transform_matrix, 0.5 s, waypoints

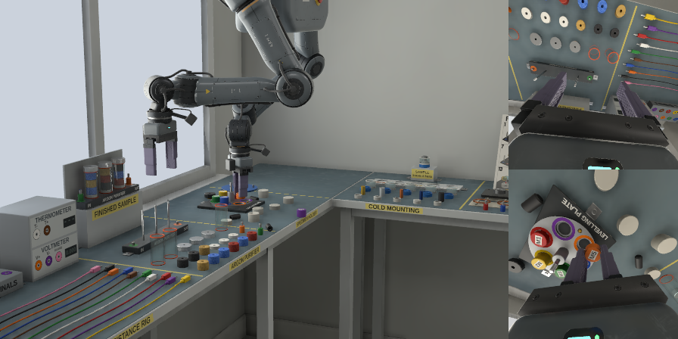R 233 -200 62, 0 0 -100, -78 63 0, 28. L 200 350 247, 0 0 -100, 0 100 0, 94. Base. Camera -930 2206 662, 41 -89 -19, -91 -42 -1
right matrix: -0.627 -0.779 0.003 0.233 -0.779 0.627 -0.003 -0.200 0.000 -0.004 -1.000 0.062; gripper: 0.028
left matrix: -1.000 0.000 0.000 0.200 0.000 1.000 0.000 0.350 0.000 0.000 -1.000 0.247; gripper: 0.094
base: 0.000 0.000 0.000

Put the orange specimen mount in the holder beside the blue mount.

right matrix: -0.503 -0.864 0.002 0.245 -0.864 0.503 -0.003 -0.216 0.001 -0.003 -1.000 0.049; gripper: 0.000
